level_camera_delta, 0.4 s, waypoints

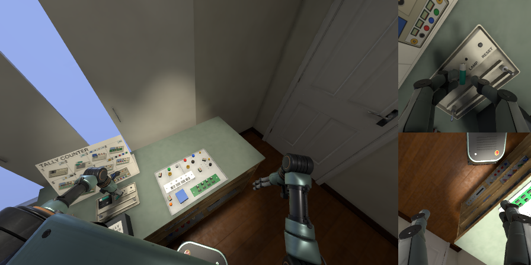R 347 651 246, 0 100 0, -97 0 23, 126, tips 0 -75 146, 12 74 147, -12 74 147. L -487 823 290, 0 100 0, 94 0 -35, 22, tips 0 20 146, 12 -19 147, -12 -19 147. Base. Head 14 46. Camera 1664, 0 72 69, 100 0 0

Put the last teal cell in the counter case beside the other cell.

R500500500500500500500 L501524501501499499501t500500500i500500500m500500500 B500500500
